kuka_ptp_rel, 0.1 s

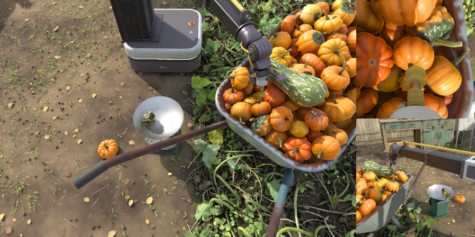R joints 63 89 211 222 3 -64 155, 516 -880 621, 24 -36 -90, -63 -76 14, 40. Torso joints 306. Camera 244 -1461 1393, -7 51 -86, 100 6 -4

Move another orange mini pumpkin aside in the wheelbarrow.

; hold
